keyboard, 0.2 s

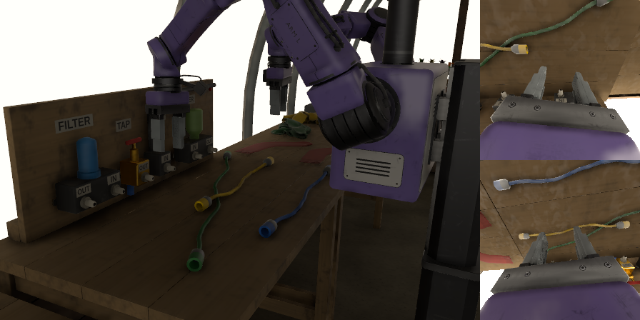R 117 188 1266, 1 100 4, -39 4 -92, 52. L -162 230 968, 0 100 -8, -58 -6 -81, 52. Base. Camera 432, 0 26 96, 100 -1 0

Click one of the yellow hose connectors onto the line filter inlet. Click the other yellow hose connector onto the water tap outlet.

R> a12 f25 w35 i3 q12 l3 L> d4 f20 w15 k7 e11 l1
